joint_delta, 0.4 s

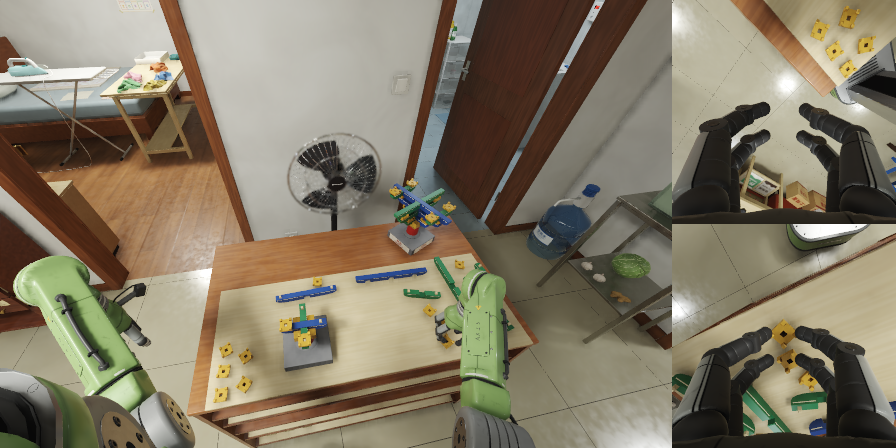R joints 15 -13 54 54 141 117 43, 473 -306 887, 0 0 -100, 13 99 0, 25, tips 18 -20 147, 18 20 147, -18 21 147, -18 -20 146. L joints 51 -24 83 55 62 -151 69, 327 499 1045, 0 0 -100, -55 -84 0, 31, tips 18 24 146, 18 -23 146, -18 -24 147, -18 24 146. Torso joints 830. Base. Head 5 45. Camera 114 7 1680, 71 6 -70, 8 -100 0

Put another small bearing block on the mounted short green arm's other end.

R501515467493520462519501t500500500i500500500m500500500r500500500 L500500500500500500500501i500500500m500500500r500500500 B500500500
